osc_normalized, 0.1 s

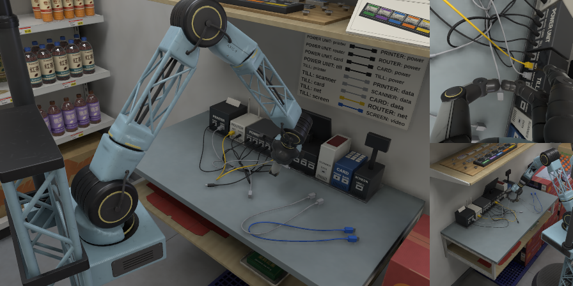R 733 76 87, 26 49 -83, 79 39 48, 0, tips 0 -14 158, 30 95 176, 0 8 160, -30 94 177. Base. Camera -126 -818 851, 47 73 -49, 85 -53 2

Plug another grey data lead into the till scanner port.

[0.030, 0.014, 0.014, 0.104, -0.061, 0.100, 0.99, 0.000, 0.000, 0.000, 0.000, 0.000, 0.000, 0.000, 0.000, 0.000, 0.000, 0.000, 0.000, 0.000, 0.000, 0.000]
